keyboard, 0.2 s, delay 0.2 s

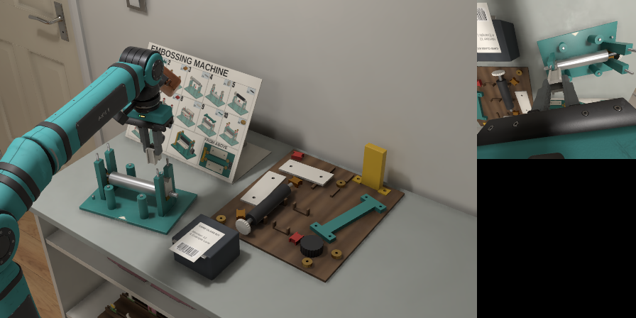R -240 906 1329, 1 100 0, -91 1 41, 22. Base. Camera 1117, -2 58 81, 100 3 0

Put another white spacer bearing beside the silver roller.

> a41 f4 w23 x22
